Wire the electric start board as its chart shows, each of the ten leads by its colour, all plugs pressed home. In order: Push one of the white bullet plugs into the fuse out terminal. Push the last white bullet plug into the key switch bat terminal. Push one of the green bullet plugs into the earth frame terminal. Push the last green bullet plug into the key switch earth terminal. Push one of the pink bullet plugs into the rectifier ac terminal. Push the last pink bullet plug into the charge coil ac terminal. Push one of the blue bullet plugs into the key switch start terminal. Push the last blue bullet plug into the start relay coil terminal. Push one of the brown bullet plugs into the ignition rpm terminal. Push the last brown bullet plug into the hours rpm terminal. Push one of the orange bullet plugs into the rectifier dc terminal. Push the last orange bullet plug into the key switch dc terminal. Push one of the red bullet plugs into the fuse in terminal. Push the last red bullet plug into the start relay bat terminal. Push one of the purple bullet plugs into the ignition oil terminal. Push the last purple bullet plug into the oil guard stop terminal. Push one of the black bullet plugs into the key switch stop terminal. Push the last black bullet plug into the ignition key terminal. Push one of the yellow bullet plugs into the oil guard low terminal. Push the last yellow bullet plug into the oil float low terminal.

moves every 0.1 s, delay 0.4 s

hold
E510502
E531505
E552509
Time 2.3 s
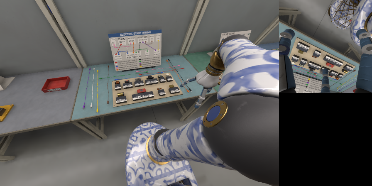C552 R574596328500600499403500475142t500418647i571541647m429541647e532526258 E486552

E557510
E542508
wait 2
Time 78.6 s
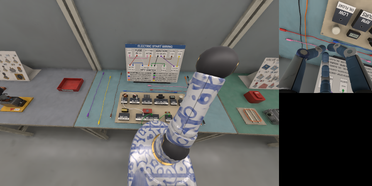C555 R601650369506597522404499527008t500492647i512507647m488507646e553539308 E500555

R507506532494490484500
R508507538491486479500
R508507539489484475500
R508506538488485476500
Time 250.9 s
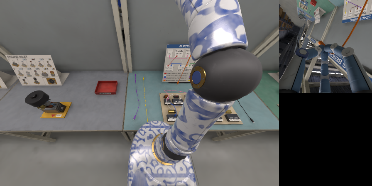C555 R580531378586542528471494596000t500491647i508500644m493501644e535526283 E500555

R465506527497476506500t500509496
R463506529498472506500t500510495
R462507530500470505500
R464510529502469503500
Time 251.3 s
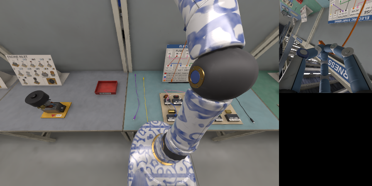C555 R567533389572552546448496585000t500490648i508500644m493500644e535527283 E500555

R465513527504468502500
R468518525506470502500
R473523521506475503500
R478529516505481506500
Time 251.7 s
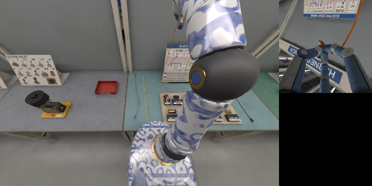C555 R552536400548557567421494561000t500491647i508501644m493501644e535526281 E500555

R484533511503485508500
R489536507503487508500
R493539503503490508500
R499542499503494508500
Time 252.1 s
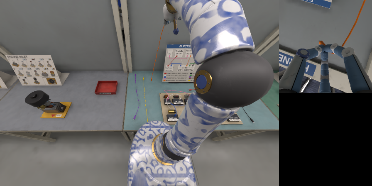C555 R538545411515552584404488525000t500491647i508501644m493501644e536526278 E500555

R503546495501498510500
R510550490496504512500
R516552485492509515500
R521551480490511516500
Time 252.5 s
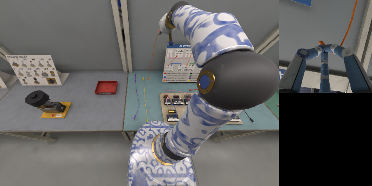C555 R533560414495549587403476509000t500491647i508501644m493501644e537525277 E500555

R527549477490512516500
R531545476490512515500
R534544474490513515500
R535542473490513514500
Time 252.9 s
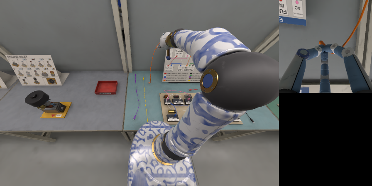C555 R537582409492553584411459518000t500491647i508501644m493501644e539525277 E500555

R536541472490513514500
R539539472491514513500
R540538472491514512500
R542536471491514511500
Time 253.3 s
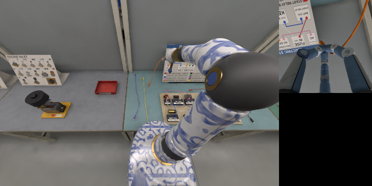C555 R551601398494563577427444540000t500491647i508501644m493501644e542526278 E500555

R543535471492514511500
R543535471492513510500
R544534471492513509500
R544534471493513508500
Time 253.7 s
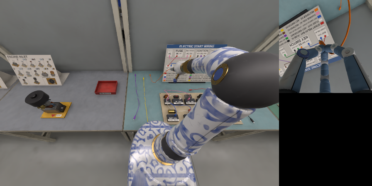C555 R567618386496572569449439560000t500491647i508501644m493501644e547527280 E500555

R543534471494512508500
R538533474494511507500
R534531478495509505500
R528527482496508504500
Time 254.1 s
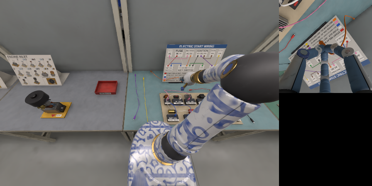C555 R589635372498579561474441576000t500491647i508501644m493501644e557530284 E500555

R525523484496507503500e522511504
R522519485497506502500
R521517486498505502500
R517516489498504502500
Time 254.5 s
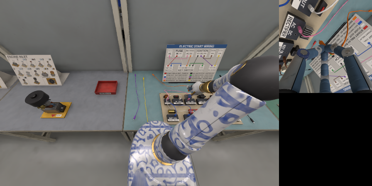C555 R603647363499583556489444582000t500491647i508501644m493501644e568535288 E500555

R512515493498503501500
R506511496
R502506498
hold
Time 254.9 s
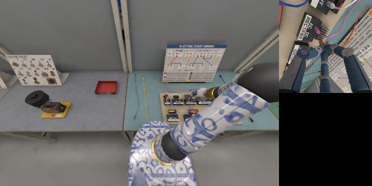C555 R612655357500585553498447585000t500491647i508501644m493501644e576539289 E500555

hold
hold
R499503502
R498507504
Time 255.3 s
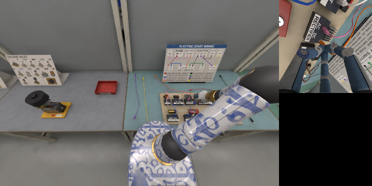C555 R614660355500586551500449586000t500491647i508501644m493501644e579541289 E500555

R499510505500499501500
R499510505
R500508504
R501505503
R503504503
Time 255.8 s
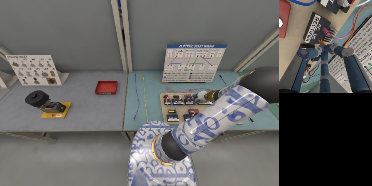C555 R614662357500586551500449586000t500491647i508501644m493501644e581543290 E500555

R503504503
R503504503
R503503503
R503504503
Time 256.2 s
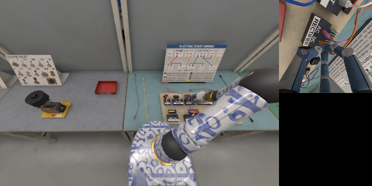C555 R614665358499586551499449586000t500491647i508501644m493501644e583545292 E500555

R503504503
R502504501
R501503498
R500502495
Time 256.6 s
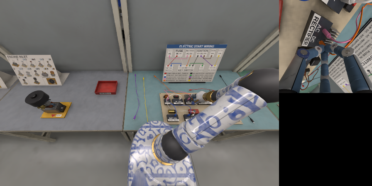C555 R616667360499586551499449586000t500491647i508501644m493501644e584546293 E500555

R500502495
R500502497t500501499
hold
R499502500500500500500t500501499
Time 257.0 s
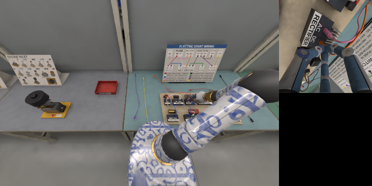C555 R616668360499586551499449586000t500491647i508501644m493501644e586547293 E500555

hold
hold
hold
R500505500
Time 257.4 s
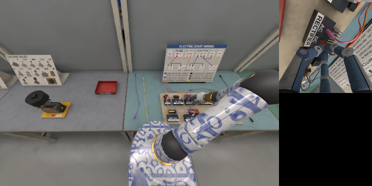C555 R616668359499586552499448586001t500490647i508500644m493500644e586547292 E500555

R501507501
R501508500
R500509500t500503499
R500509499t500505498
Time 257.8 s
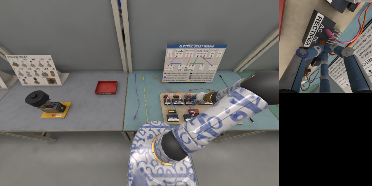C555 R616668359499585552499448585001t500490647i508500643m493500644e586547292 E500555

R500508500t500506498
hold
Rt500502499i486492490
R499503501t500501499i486491490m510494493
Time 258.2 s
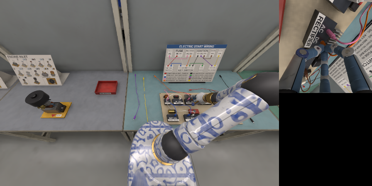C555 R617670359499585552499448585001t500490647i508501644m493501644e588549292 E500555

R499499501
R499496502
R500494501t500504498
R500495501t500507498i486494491m511497494
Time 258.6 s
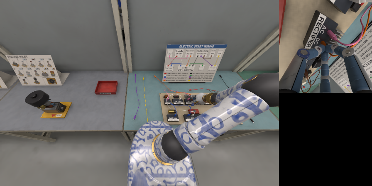C555 R617670359500585552499448585000t500491647i508502644m493502644e588549291 E500555

R500497500t500505498i487496491
Rt500504498m511496493
Rt500503498i487494490m510495493
Rt500503499i506504502m493504501
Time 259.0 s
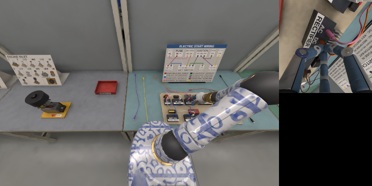C555 R616669359499586552499448586001t500489648i507498643m493499643e586548292 E500555

Ri512507504m491506501
Ri512508505m490508503
Ri504505503m497504503
Rt500501499i498502501m501501502
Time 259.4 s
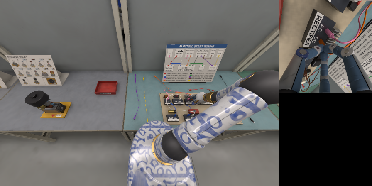C555 R616668359499586552499448586001t500489648i507498642m492500643e586547292 E500555

Rm503499500
Rt500501498i498499499
Rt500501499
Rm501500500
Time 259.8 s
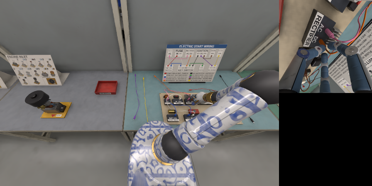C555 R616668359499586552499448586012t500492647i516506647m484506646e586547292 E500555

Rt500500501
hold
Rt500499501
Rt500499501
R500499500t500498501
R500496499
R500492497t500500499
R497483496t500501499i499501500
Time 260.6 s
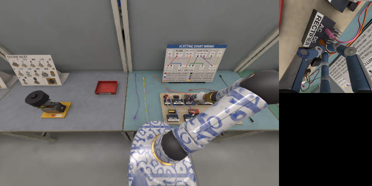C555 R616668359499586552499448586008t500492647i513505646m487505646e586547292 E500555

R493476498499499498500i499501501m501501501
R482481511495493490500i499501501
R472492525490487482500
R469499532487483477500i499501500
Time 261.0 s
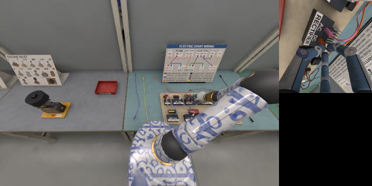C555 R615663358500586552499448586008t500492646i513505646m487505646e583545291 E500555

R470502531485480475500
R473503529483478474500e434507547
R474503528482476474500e428514545
R474502528482474476500
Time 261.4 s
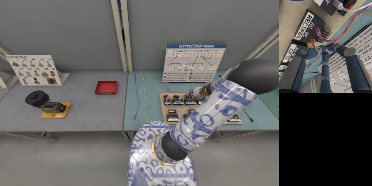C555 R606660366511590542474462589007t500492646i512506647m488506647e568540300 E500555

R474502528481472478500
R475503527483469482500
R476504526485467485500
R476504526487465488500
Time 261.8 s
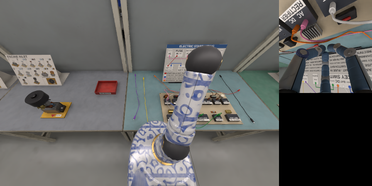C555 R596661377531591527436499577007t500492646i511507647m488506647e540544317 E500555

R475504526489464490500
R475504525491463492500
R476504524494463493500
R477503525496462493500
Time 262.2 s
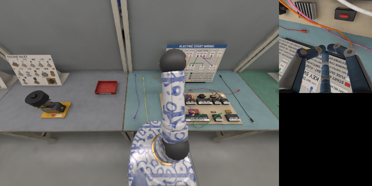C555 R586662388540588525412529536007t500492646i511507647m488506647e527551324 E500555

R476503525498461493500
R476503524501461492500
R476503524503462492500
R476504525505463491500
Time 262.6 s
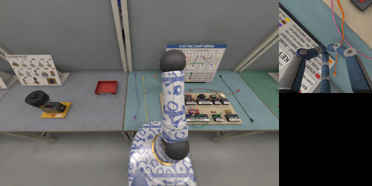C555 R575664399533587536411541482007t500492646i511507647m488506647e530551325 E500555

R476504527508463490500
R474505527511465490500e507511510
R472505529513466489500
R470506531514468487500
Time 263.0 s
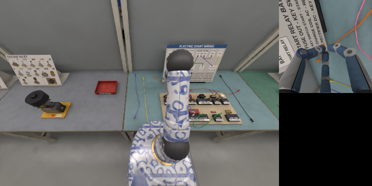C555 R563666412517582555446555436007t500492646i511507647m488506647e536552326 E500555

R469509532515471487500
R476517526512480491500
R485524517508489495500
R493521508504495497500
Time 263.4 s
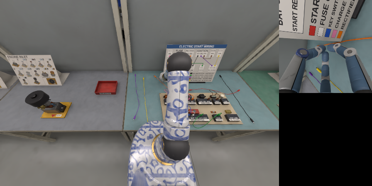C555 R551668423501571571485570430007t500492646i511507647m488506647e535559331 E500555

R498514502502499499500
R501506500
hold
hold
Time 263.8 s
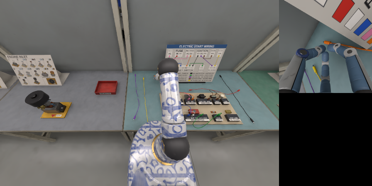C555 R543676431492562578507578438007t500492646i511507647m488506647e530571338 E500555

hold
Ri503502500m497502500
hold
hold
hold
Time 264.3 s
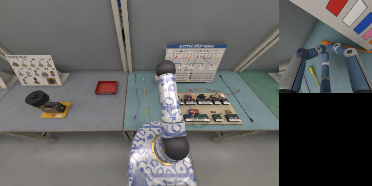C555 R543677431492562578506579439007t500492646i512507647m488506647e529572339 E500555

R500500500i501500500
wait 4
R500501502
R500503504500499500500
R501506508
R501507511500499500500
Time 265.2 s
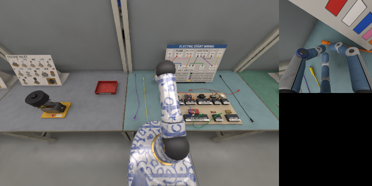C555 R543678432492562578506579439012t500492646i515509647m485508647e529573339 E500555

R500510512500498500500
R500511511
R500510507
R500508504
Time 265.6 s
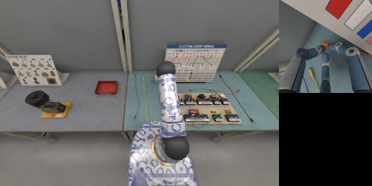C555 R543680435491562578507579439012t500492646i515509647m485508647e531576341 E500555

R500506502
Rm499502500
Ri501504501m498505500
R500503500i502507502m498508501
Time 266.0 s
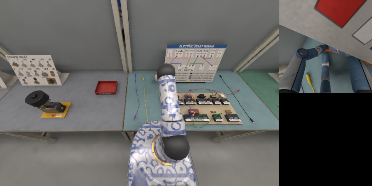C555 R543684438490561578508579439011t500492646i515507646m486506646e532581343 E500555

Ri503509503m497511502
Ri504512503m497513503
Ri492501501m509501501
Ri483493490m516494492
hold
